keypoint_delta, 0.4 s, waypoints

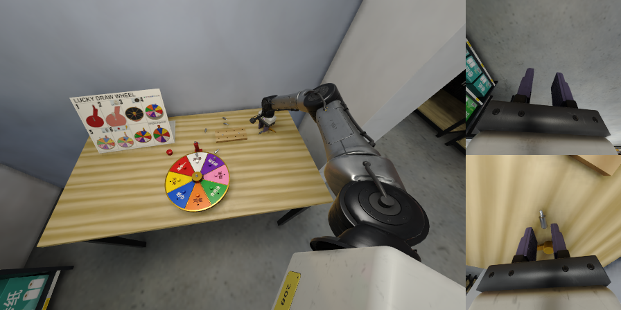R 186 696 657, -6 100 -6, -65 0 76, 28. L -351 550 -232, 0 100 0, 100 0 -6, 34. Base. Head -56 57. Camera 737, 0 83 55, 100 0 0

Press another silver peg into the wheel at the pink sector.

R499529501500499501499499500 L500500500 B500500500
